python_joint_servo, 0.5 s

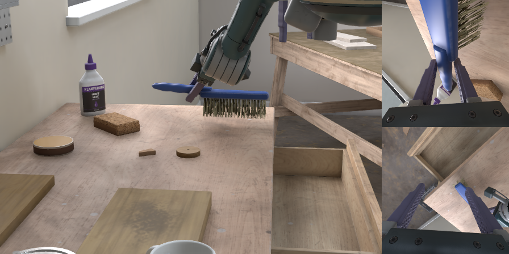R joints 89 35 -84 115 -88 95 -100, 295 -105 235, 0 0 -100, 0 100 0, 80. L joints 23 12 -41 88 -7 -59 100, 477 84 87, 75 -6 -66, -52 56 -64, 32. Torso joints 703. Camera -856 972 449, 80 -53 -27, -55 -83 -1
right.servo_j([1.553, 0.618, -1.465, 2.008, -1.544, 1.663, -1.749])
right.gripper.move(0.080)
left.servo_j([0.396, 0.210, -0.712, 1.541, -0.114, -1.029, 1.754])
left.gripper.move(0.032)
torso.move(0.703)

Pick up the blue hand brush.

right.servo_j([1.552, 0.617, -1.465, 2.008, -1.544, 1.663, -1.749])
left.servo_j([0.414, 0.545, -0.728, 1.709, 0.414, -0.868, 1.378])
left.gripper.move(0.000)
